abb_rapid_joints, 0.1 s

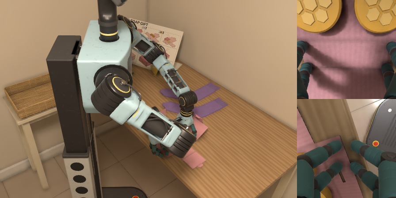R joints 53 7 -118 99 -148 78 99, 265 12 20, 26 -5 -96, -94 -25 -24, 11, tips 19 -14 131, 19 13 131, -19 13 130, -19 -14 131. L joints 40 36 -81 92 47 -71 6, 382 138 13, 0 0 -100, -58 81 0, 111, tips 19 64 131, 19 -63 131, -19 -63 131, -19 64 131. Torso joints 824. Base. Camera 140 -907 1032, 4 79 -61, 100 -4 3
T_ROB_R: MoveAbsJ [53.1,7.5,-118.2,99.0,-148.2,77.8,99.1], vmax, fine, tool0;
T_ROB_R: g_MoveTo 10.8;
T_ROB_R: Set_thumb [18.8,-13.8,130.9];
T_ROB_R: Set_index [18.6,13.1,130.7];
T_ROB_R: Set_middle [-18.6,12.6,130.5];
T_ROB_R: Set_ring [-18.6,-14.2,131.2];
T_ROB_L: MoveAbsJ [39.7,35.5,-81.5,92.0,47.5,-70.8,6.1], vmax, fine, tool0;
T_ROB_L: g_MoveTo 111.1;
T_ROB_L: Set_thumb [18.6,64.0,130.7];
T_ROB_L: Set_index [18.6,-63.3,131.0];
T_ROB_L: Set_middle [-18.6,-63.4,131.1];
T_ROB_L: Set_ring [-18.6,64.3,130.5];
Set_torso [823.6];
Set_base [0.0,0.0,0.0];

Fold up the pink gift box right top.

T_ROB_R: MoveAbsJ [53.4,6.3,-117.3,96.6,-147.1,77.2,97.5], vmax, fine, tool0;
T_ROB_R: Set_thumb [18.8,-13.5,130.4];
T_ROB_R: Set_index [18.6,13.5,130.8];
T_ROB_R: Set_middle [-18.6,16.5,132.3];
T_ROB_R: Set_ring [-18.6,-14.3,130.7];
T_ROB_L: MoveAbsJ [39.4,35.1,-81.7,90.7,47.4,-70.1,5.7], vmax, fine, tool0;
T_ROB_L: g_MoveTo 108.3;
T_ROB_L: Set_thumb [18.8,61.1,131.7];
T_ROB_L: Set_index [18.6,-62.4,130.7];
T_ROB_L: Set_middle [-18.6,-62.5,131.1];
T_ROB_L: Set_ring [-18.6,60.5,131.9];
Set_torso [822.6];
Set_base [0.0,-0.1,0.0];
